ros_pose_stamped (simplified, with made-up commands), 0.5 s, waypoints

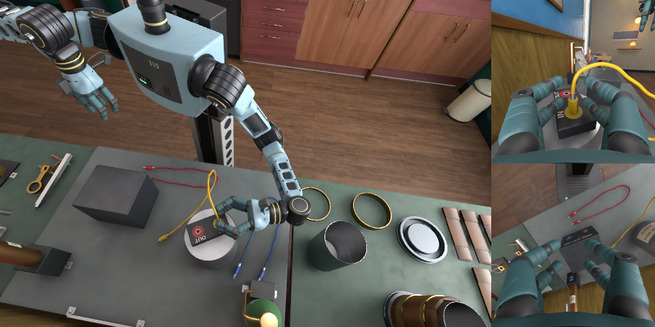R 279 -49 378, 0 0 -100, 0 100 0, 34, tips 19 -25 131, 19 25 131, -19 25 131, -19 -25 131. L 329 390 249, 63 -77 3, -77 -63 -3, 28, tips 18 23 131, 19 -21 131, -19 -22 131, -19 22 131. Base. Camera 469 530 846, -47 -25 -85, -53 85 4
right_pose: {position: {x: 0.2791, y: -0.0493, z: 0.3780}, orientation: {x: 0.000, y: -1.000, z: 0.001, w: 0.001}}
right_gripper: {position: 0.0337}
right_thumb: {thumb_x: 0.0186, thumb_y: -0.0251, thumb_z: 0.1306}
right_index: {index_x: 0.0186, index_y: 0.0248, index_z: 0.1312}
right_middle: {middle_x: -0.0186, middle_y: 0.0248, middle_z: 0.1312}
right_ring: {ring_x: -0.0186, ring_y: -0.0248, ring_z: 0.1312}
left_pose: {position: {x: 0.3289, y: 0.3901, z: 0.2493}, orientation: {x: 0.623, y: -0.308, z: 0.655, w: 0.297}}
left_gripper: {position: 0.0276}
left_thumb: {thumb_x: 0.0185, thumb_y: 0.0228, thumb_z: 0.1308}
left_index: {index_x: 0.0186, index_y: -0.0210, index_z: 0.1307}
left_middle: {middle_x: -0.0186, middle_y: -0.0217, middle_z: 0.1307}
left_ring: {ring_x: -0.0186, ring_y: 0.0218, ring_z: 0.1305}
base: {forward: 0.0000, left: 0.0000, turn_left: 0.000}

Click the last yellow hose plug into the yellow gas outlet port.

right_pose: {position: {x: 0.2790, y: -0.0493, z: 0.3778}, orientation: {x: 0.000, y: -1.000, z: 0.001, w: 0.001}}
right_gripper: {position: 0.0343}
right_thumb: {thumb_x: 0.0186, thumb_y: -0.0247, thumb_z: 0.1308}
right_index: {index_x: 0.0186, index_y: 0.0254, index_z: 0.1315}
right_middle: {middle_x: -0.0186, middle_y: 0.0254, middle_z: 0.1315}
right_ring: {ring_x: -0.0186, ring_y: -0.0254, ring_z: 0.1315}
left_pose: {position: {x: 0.3109, y: 0.4172, z: 0.2684}, orientation: {x: 0.623, y: -0.307, z: 0.655, w: 0.297}}
left_gripper: {position: 0.0344}
left_thumb: {thumb_x: 0.0185, thumb_y: 0.0253, thumb_z: 0.1307}
left_index: {index_x: 0.0186, index_y: -0.0250, index_z: 0.1308}
left_middle: {middle_x: -0.0186, middle_y: -0.0257, middle_z: 0.1307}
left_ring: {ring_x: -0.0186, ring_y: 0.0258, ring_z: 0.1305}
base: {forward: -0.0001, left: -0.0001, turn_left: 0.000}
